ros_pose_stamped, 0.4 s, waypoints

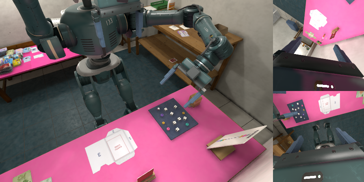R 416 -2 487, 0 0 -100, 0 -100 0, 110. L 551 133 293, -4 -72 -69, 93 23 -29, 110. Base. Camera 817 -159 702, -61 31 -73, 47 88 -3
right_pose: {position: {x: 0.4160, y: -0.0019, z: 0.4875}, orientation: {x: -1.000, y: 0.000, z: 0.000, w: 0.000}}
right_gripper: {position: 0.1100}
left_pose: {position: {x: 0.5507, y: 0.1328, z: 0.2927}, orientation: {x: 0.522, y: 0.757, z: -0.336, w: 0.205}}
left_gripper: {position: 0.1100}
base: {forward: 0.0000, left: 0.0000, turn_left: 0.000}

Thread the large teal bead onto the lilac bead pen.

right_pose: {position: {x: 0.4161, y: -0.0018, z: 0.4874}, orientation: {x: -1.000, y: 0.000, z: 0.000, w: 0.000}}
left_pose: {position: {x: 0.5628, y: 0.1834, z: 0.2938}, orientation: {x: 0.641, y: 0.752, z: -0.131, w: 0.086}}
